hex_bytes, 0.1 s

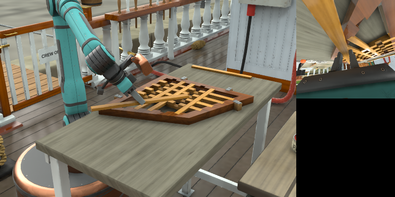R -33 549 1206, 61 77 19, -31 1 95, 21. Camera 625, 0 41 91, 100 1 0

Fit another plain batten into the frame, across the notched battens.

7828CF86776D801751E8D
